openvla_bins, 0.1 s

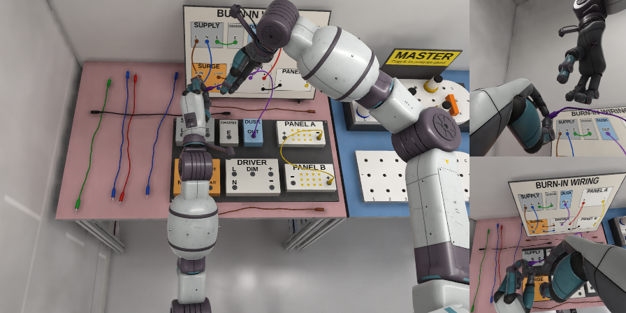R -19 -198 1007, -58 70 42, 24 -34 91, 28, tips 21 34 153, 34 82 154, 9 82 155. L -95 -203 1074, 14 -64 76, 32 75 57, 0, tips 26 -45 133, 27 -69 135, 9 -56 79. Base. Camera 1201, 7 -41 -91

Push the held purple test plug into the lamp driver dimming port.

121 118 133 125 128 130 59 128 128 128 128 128 128 128 128 128 128 128 128 128 128 128 0 128 128 128 128 128 128 128 128 128 128 128 128
